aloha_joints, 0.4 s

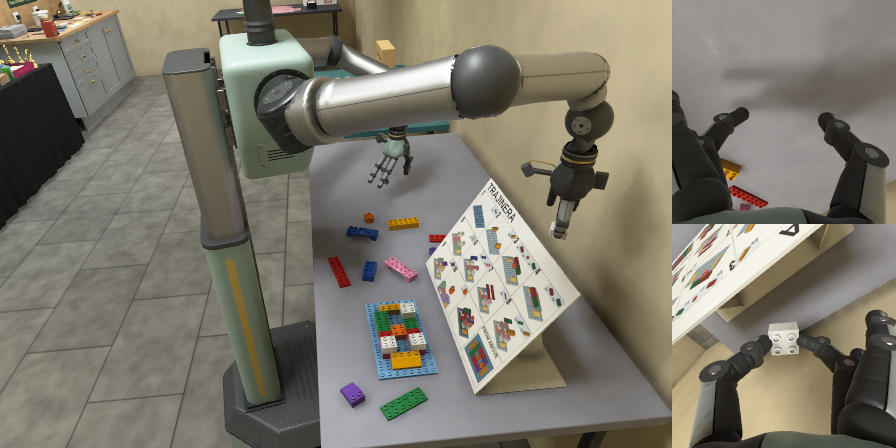R joints 117 48 -125 82 -77 19 71, 586 -396 1012, 1 0 -100, 64 77 1, 25, tips 0 -22 144, 23 88 140, 0 21 146, -23 84 142. L joints 78 49 -99 104 -74 -12 -12, 475 259 820, 0 1 -100, 92 39 0, 76, tips 0 48 145, 23 -102 129, 0 -46 146, -23 -101 131. Torso joints 755. Base. Camera -26 -1013 1558, 17 81 -57, 97 -25 -6
[1.364, 0.854, -1.734, 1.819, -1.296, -0.218, -0.217, 0.60, 0.000, 0.048, 0.145, 0.023, -0.102, 0.129, 0.000, -0.046, 0.146, -0.023, -0.101, 0.131, 2.038, 0.831, -2.189, 1.438, -1.337, 0.335, 1.245, 0.20, 0.000, -0.022, 0.144, 0.023, 0.088, 0.140, 0.000, 0.021, 0.146, -0.023, 0.084, 0.142, 0.755, 0.000, 0.000, 0.000]

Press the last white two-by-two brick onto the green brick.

[1.362, 0.852, -1.735, 1.816, -1.294, -0.219, -0.218, 0.60, 0.000, 0.048, 0.145, 0.023, -0.102, 0.130, 0.000, -0.047, 0.146, -0.023, -0.104, 0.128, 2.257, 0.857, -2.257, 1.697, -1.377, 0.412, 1.019, 0.08, 0.000, 0.003, 0.133, 0.023, 0.080, 0.145, 0.000, -0.017, 0.126, -0.023, 0.078, 0.145, 0.756, 0.000, 0.000, 0.000]
